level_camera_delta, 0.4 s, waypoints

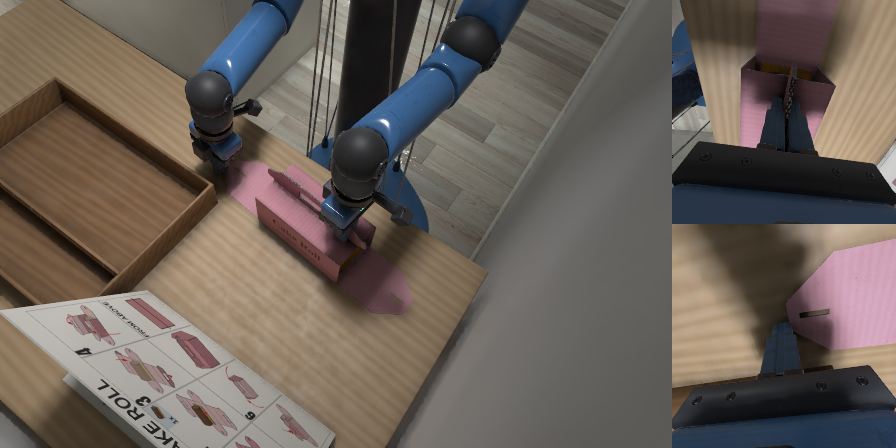R -175 848 579, -5 100 4, 77 6 -64, 0. L 75 757 393, -1 100 0, -65 -1 -76, 7. Base. Camera 1722, 7 88 47, 100 -8 0

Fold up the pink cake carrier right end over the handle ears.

R506472494499500499501 L499503501500500500498 B500500500
